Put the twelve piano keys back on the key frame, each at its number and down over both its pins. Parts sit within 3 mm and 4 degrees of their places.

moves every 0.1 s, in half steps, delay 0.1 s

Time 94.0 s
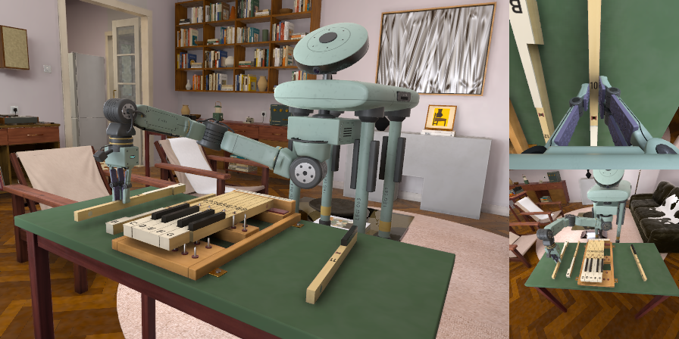C510 R409566509500600500414500551014e466526576

R537422485500490500500
R556440479500478500500
R575462473500458500500
R584482468499438498500
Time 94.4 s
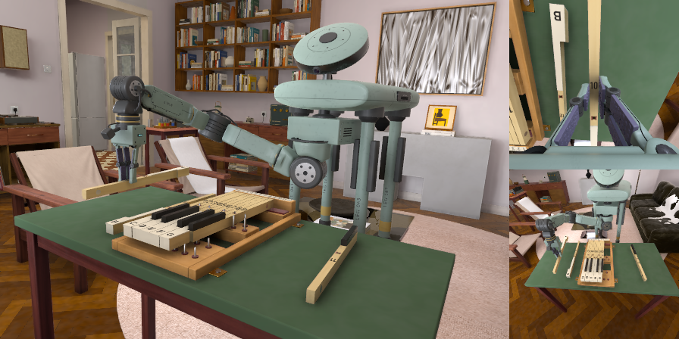C510 R418550506499600500409499541014e469518575

R590494467499418498500
R590498467499406498500e503502510
R590500467499402498500e504496507
R592500464499400496500e499502498
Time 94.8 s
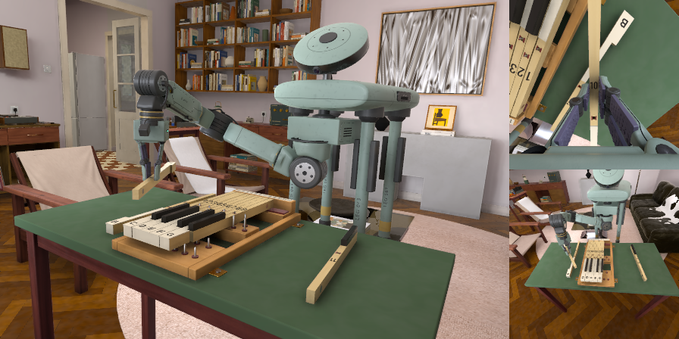C510 R434548500499600499400499491014e469519577

R590502465499400496500e493510492
R590502465499400496500e499496490
R590500467499400498500e497496484
R590498467499402498500e493502477
